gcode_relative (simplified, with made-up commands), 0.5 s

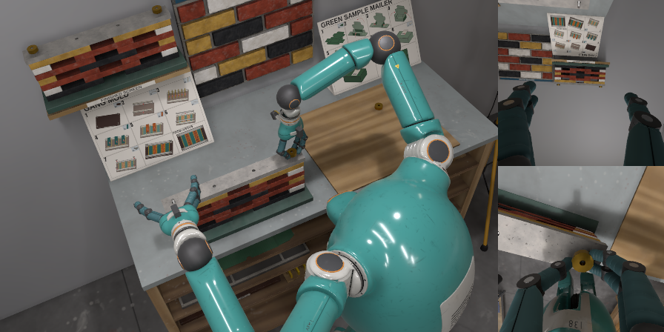R 413 -107 217, 0 0 -100, -11 -99 0, 21, tips 0 -19 145, 12 20 146, -12 18 146. L 433 348 461, 88 -41 -24, 42 91 0, 126, tips 0 75 145, 12 -74 147, -12 -74 147. Base. Camera -280 718 1421, 48 -44 -76, -75 -65 -10

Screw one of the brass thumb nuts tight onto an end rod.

T1 G91 G1 X0.5 Y-2.2 Z2.1 A-0.1 B0.0 C43.9 S33.0
T1 M100 (thumb) 0.0 -19.9 3.8
T1 M100 (index) 0.0 16.5 3.4
T1 M100 (middle) 0.0 16.3 3.3
